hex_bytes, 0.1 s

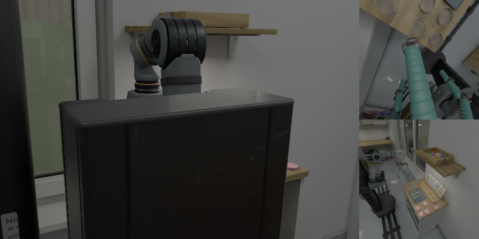R -80 354 893, 0 100 0, 98 0 21, 128. Base. Camera 1253, 1 25 97, 100 -2 0

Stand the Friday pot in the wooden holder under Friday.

8008008008008008000007FF768844
